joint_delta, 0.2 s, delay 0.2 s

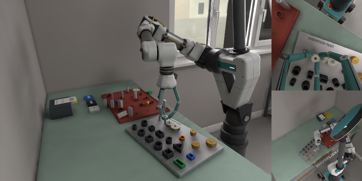R joints 135 20 -115 106 -62 72 159, 458 29 895, 0 0 -100, -8 100 0, 21, tips 0 -18 199, 11 7 199, -17 11 199. Torso joints 204. Base. Camera 806 703 1301, -28 -90 -34, -95 31 -5

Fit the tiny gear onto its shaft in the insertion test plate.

R491497494503490489508485t500504499i496499499m509494497 B500500500
